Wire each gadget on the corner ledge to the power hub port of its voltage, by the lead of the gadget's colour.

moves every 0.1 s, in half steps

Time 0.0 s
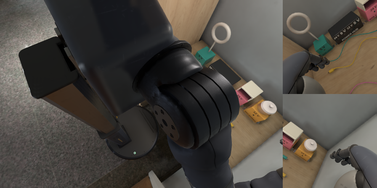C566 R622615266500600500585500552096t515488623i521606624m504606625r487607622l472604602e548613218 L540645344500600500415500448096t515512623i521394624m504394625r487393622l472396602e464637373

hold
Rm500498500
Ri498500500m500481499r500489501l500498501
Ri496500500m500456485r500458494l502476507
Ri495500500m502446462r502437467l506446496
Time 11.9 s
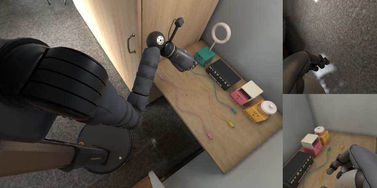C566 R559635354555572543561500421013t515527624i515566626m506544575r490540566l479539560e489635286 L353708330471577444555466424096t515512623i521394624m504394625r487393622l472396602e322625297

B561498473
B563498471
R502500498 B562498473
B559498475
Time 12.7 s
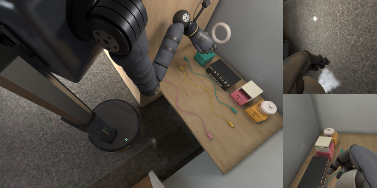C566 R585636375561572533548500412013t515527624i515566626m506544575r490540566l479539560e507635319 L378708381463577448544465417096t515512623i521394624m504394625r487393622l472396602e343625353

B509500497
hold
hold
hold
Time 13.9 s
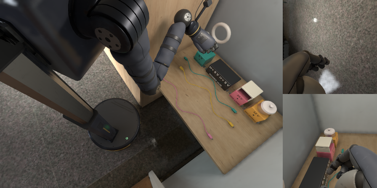C566 R587637376561572533547500412013t515527624i515566626m506544575r490540566l479539560e507636320 L380709384462577449543465416096t515512623i521394624m504394625r487393622l472396602e344626356

R500532502e500534502 L500532500e500534500
R500540500e500540500 L500540500e500540500
R500550498e498542498 L500550500e504544500
R500550500e496542498 L500550500e504544500
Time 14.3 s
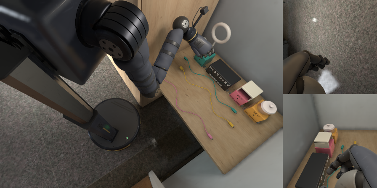C566 R587646376561572533547500412013t515527624i515566626m506544575r490540566l479539560e507644320 L380718384462577449543465416096t515512623i521394624m504394625r487393622l472396602e345634356

R500544500e498542500 L500542500e500542500
R500542500e500542500 L500542500e500542500
R500542500e500542500 L500544500e500542500
R500542500e500542500 L500542500e500542500
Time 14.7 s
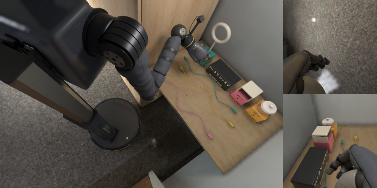C566 R587656376561572533547500412013t515527624i515566626m506544575r490540566l479539560e507653320 L380728384462577449543465416096t515512623i521394624m504394625r487393622l472396602e345644356

R500542500e500542500 L500540500e500542500
R500542500e500542500 L500540500e500542500
R500540500e500542500 L500540500e500542500
R500540500e500542500 L500540500e500542500
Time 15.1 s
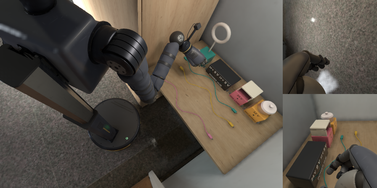C566 R587664376561572533547500412013t515527624i515566626m506544575r490540566l479539560e507663320 L380736384462577449543465416096t515512623i521394624m504394625r487393622l472396602e345653356

R500540500e500542500 L500542500e500542500
R500540500e500542500 L500542500e500542500
R500540500e500542500 L500540500e500542500
R500540500e502542500 L500538500e498540500
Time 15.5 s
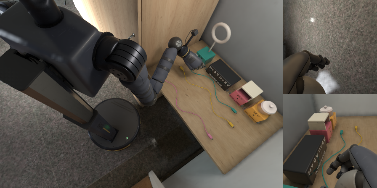C566 R587674376561572533547500412013t515527624i515566626m506544575r490540566l479539560e507672320 L380746384462577449543465416096t515512623i521394624m504394625r487393622l472396602e345662356

R500536500e502540500 L500536500e498540500
R500528500e504538502 L500530500e496538500
R500518500e504528502 L500520500e496526500
hold
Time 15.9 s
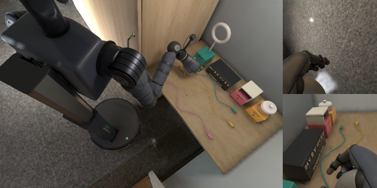C566 R587680376561572533547500412013t515527624i515566626m506544575r490540566l479539560e508680320 L380752384462577449543465416096t515512623i521394624m504394625r487393622l472396602e344670356

hold
hold
hold
R506504490500506500500
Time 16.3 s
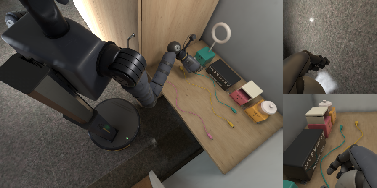C566 R587680376561572533547500412013t515527624i515566626m506544575r490540566l479539560e508680320 L380753384462577449543465416096t515512623i521394624m504394625r487393622l472396602e344670356

R514504478500512500500
R525504465500518500500 L500500500
R535506451500524500500
R545508437500532500500
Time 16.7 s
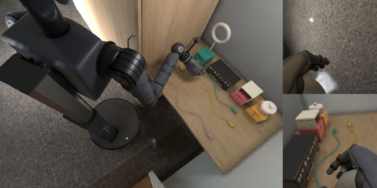C566 R593681368565572524535500406013t515527624i515566626m506544575r490540566l479539560e509680321 L380753384462577449543465416096t515512623i521394624m504394625r487393622l472396602e344670356

R552510425500538500500e526492503
R558510417500542500500e524492517
R562510413500544500500e521492534
R562510413500544500500
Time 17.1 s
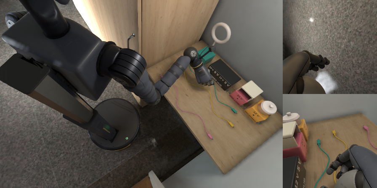C566 R605683349569572504505500400013t515527624i515566626m506544575r490540566l479539560e513678325 L380753384462577449543465416096t515512623i521394624m504394625r487393622l472396602e344670356

R562510413498544500500
R564510413498546500500
R564512413500546500500
R560512419500542500500
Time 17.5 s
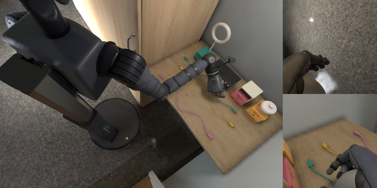C566 R617686331567572482475500403013t515527624i515566626m506544575r490540566l479539560e525672329 L380753384462577449543465416096t515512623i521394624m504394625r487393622l472396602e344670356

R556514427500538500500
R547524443500534500500
R535534459500526500500
R524532477500518500500
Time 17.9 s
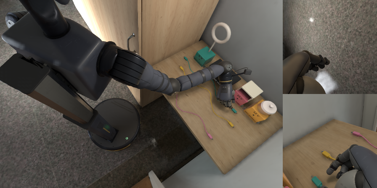C566 R629690316560572464449500414013t515527624i515566626m506544575r490540566l479539560e538663332 L380753384462577449543465416096t515512623i521394624m504394625r487393622l472396602e344670356

R514524490500510500500
R504514498500504500500
R500504500
R500500500
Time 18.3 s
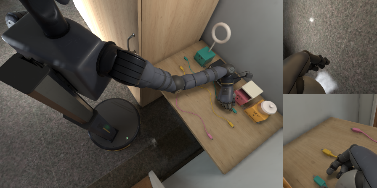C566 R631695314557572460443500418013t515527624i515566626m506544575r490540566l479539560e542660333 L380753384462577449543465416096t515512623i521394624m504394625r487393622l472396602e344670356

hold
R500502500
R504508494
R506516490
R510518488
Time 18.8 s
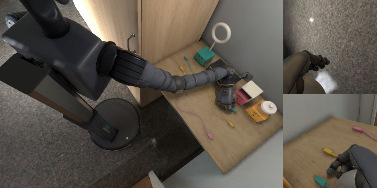C566 R632696312557572460443500418013t515527624i515566626m506544575r490540566l479539560e542660332 L380753384462577449543465416096t515512623i521394624m504394625r487393622l472396602e344670356

R510518490
R510514492
R510512494
hold
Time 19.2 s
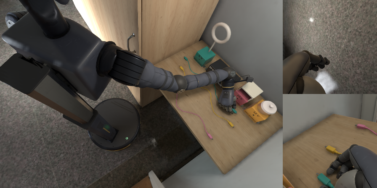C566 R634699310557572460443500418013t516527624i515566625m506544575r490540566l479539560e545657332 L380753384462577449543465416096t515512623i521394624m504394625r487393622l472396602e344670356

R502508498
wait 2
R502506500t499505500i500495500
R502504500
Rt499505500i500494500
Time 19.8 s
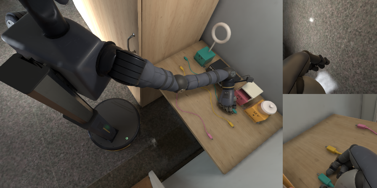C566 R634699310557572460443500418009t516530625i515564626m506544574r490540566l479539560e545657332 L380753384462577449543465416096t515512623i521394624m504394625r487393622l472396602e344670356

Rt499505500i501494500
R500504500t499505500
Rt499504498i500495498
Rt499511496i501489496m500500497r500500498l500500498
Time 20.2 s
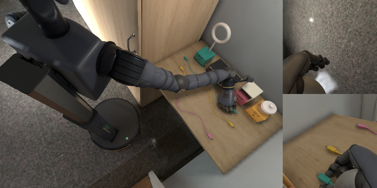C566 R634699310557572460443500418005t516532625i516560626m506544574r490540566l479539560e545657332 L380753384462577449543465416096t515512623i521394624m504394625r487393622l472396602e344670356

Rt500516494i502484494r500500497l501500497
Rt501518494i503483493m500500497r500500497
Ri503483493m500500497r500500497l501501497
Ri503483493m500500497r500500497
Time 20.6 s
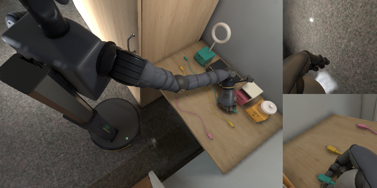C566 R634699310557572460443500418002t516534624i516558625m506544570r490540562l479540556e545657332 L380753384462577449543465416096t515512623i521394624m504394625r487393622l472396602e344670356

Rm500500497r500500497l500500498
R500500500m500500497r500500497l500500498
R498488500500496500500
R496474500500490500500t501514495i503486495m500500497r500501497l500501498
R488462506500478500500t501509497i501491497m500500497l500501498
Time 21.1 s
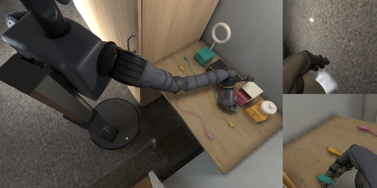C566 R634697310559572463446500416002t515534624i516558625m506544567r490541558l479540553e543660331 L380753384462577449543465416096t515512623i521394624m504394625r487393622l472396602e344670356

R480460516500464500500t502507498i501493498m500500497e447550459
R473474525500454500500m500501498r500501499l500501499
R467488531500450500500t502509498i502491497m500501498
R465496535500450500500t502511497i502488496r499501499
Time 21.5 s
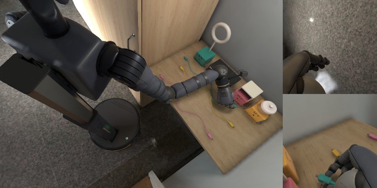C566 R629691316567572483476500403003t516534624i516559625m506545563r490542557l478542551e529671321 L380753384462577449543465416096t515512623i521394624m504394625r487393622l472396602e344670356

R467496535500448500500t501507498i500492497r499501499
R467496535500448498500
R467496535500448498500e447520437
R467498535500448500500t502507498e453512433
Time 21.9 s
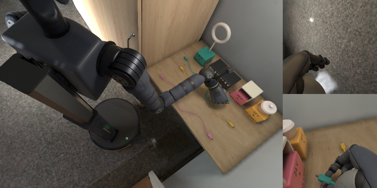C566 R621690325569572510515500401004t515534624i516559625m507545563r490542556l478542551e515677309 L380753384462577449543465416096t515512623i521394624m504394625r487393622l472396602e344670356

R469498535500448500500t502508498i501492498e459504435
R471498535500448500500e465496435
R477500536502450500500e477490436
R493502538502454500500t502510497i502489496e497486446
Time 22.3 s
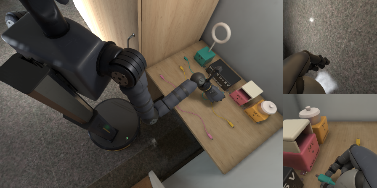C566 R615690333561572533548500412003t516534624i516559626m507545563r490542556l478542551e508677295 L380753384462577449543465416096t515512623i521394624m504394625r487393622l472396602e344670356

R511504540500460500500t502512496i502487495e517484462
R523506532500474500500t502513496i502486495e526486481
R526506519500488500500t502515495i503485494
R516502510500496500500t502513496i502486495
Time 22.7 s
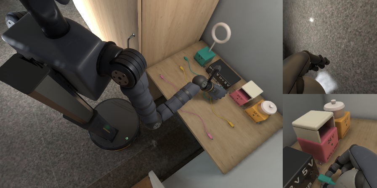C566 R618691341551572547568500427003t516534624i516559625m507545562r490542556l478542551e512674291 L380753384462577449543465416096t515512623i521394624m504394625r487393622l472396602e344670356

Rt501508498i501492498r500501499
Rt502507498i501493498
R500500498r500501500
hold
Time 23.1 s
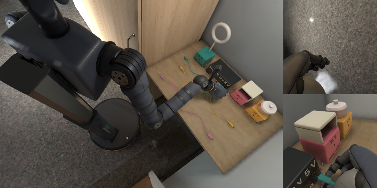C566 R619691342551572548569500427003t516534624i516559626m507545562r490543556l478542551e513674291 L380753384462577449543465416096t515512623i521394624m504394625r487393622l472396602e344670356

R504502502502502498500t501507498
R506500504502504498500
R504500504502504498500
R504498504
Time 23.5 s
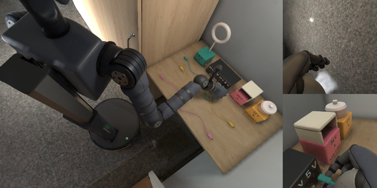C566 R620691342552571547567500426003t516534624i516559626m507545562r490543556l478542551e513675293 L380753384462577449543465416096t515512623i521394624m504394625r487393622l472396602e344670356

R504500504
R506500502
R506500502
R504500504
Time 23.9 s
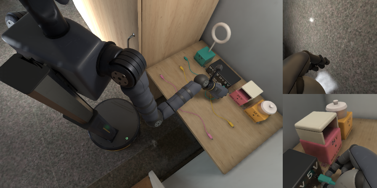C566 R621691343553571547567500426003t516534624i516559626m507545562r490543556l478542551e514675293 L380753384462577449543465416096t515512623i521394624m504394625r487393622l472396602e344670356

R504500504t502509498i501490497
Rt503511497i502488496
R502500502t503513496i502487495
Rt504515495i503485494
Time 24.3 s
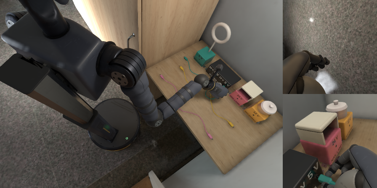C566 R621691343553571547567500426003t515534624i516559625m507545562r490543556l478542551e514675294 L380753384462577449543465416096t515512623i521394624m504394625r487393622l472396602e344670356

Rt504516495i503484494
Rt504520493i504480492
R504500504t504523491i504477490
R504502506500502500500i502476489
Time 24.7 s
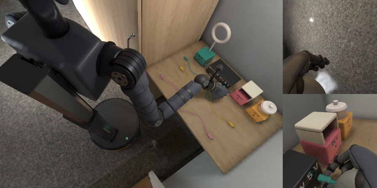C566 R621691343553571547567500425002t516535624i519558625m507545562r490543556l478542551e514674294 L380753384462577449543466416096t515512623i521394624m504394625r487393622l472396602e344670356

R504502510
R504502508500502500500t506522491i504478490
R506500510
R506502510500502500500t506520492i504479491
